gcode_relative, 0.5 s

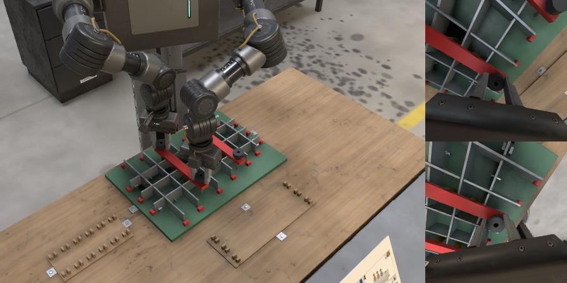R 363 -77 86, 0 0 -100, -44 -90 0, 33. L 533 9 87, 0 0 -100, 67 75 0, 33. Base. Camera 1477 -223 1124, -71 20 -68, 27 96 1

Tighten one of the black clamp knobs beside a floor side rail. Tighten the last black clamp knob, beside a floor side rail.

T1 G91 G1 X0.0 Y0.0 Z0.0 A0.0 B-0.1 C-60.7 S0.0
T2 G91 G1 X-0.9 Y0.3 Z-0.2 A0.0 B0.0 C-60.5 S1.4
